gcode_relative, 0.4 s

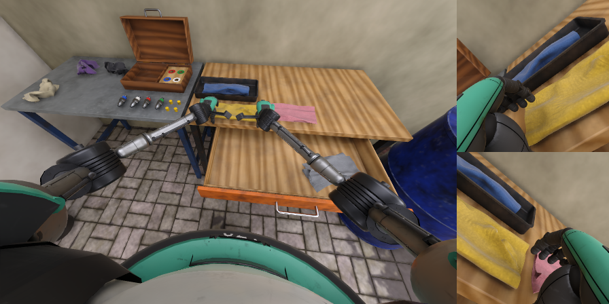R 668 -68 847, 38 -1 -93, 93 1 38, 79, tips 15 0 124, 21 94 125, 4 94 125, -13 94 122, -27 93 108. L 671 150 846, 37 0 -93, -93 1 -37, 79, tips 15 0 124, 21 -94 125, 4 -93 125, -13 -95 122, -27 -96 107. Base. Head 7 53. Camera 96 7 1365, 56 7 -83, 12 -99 -1

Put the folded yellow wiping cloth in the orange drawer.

T1 G91 G1 X0.0 Y0.0 Z0.0 A0.0 B0.0 C0.0 S79.0
M100 (base) 0.0 1.5 0.0
M100 (head) -6.6 -3.8
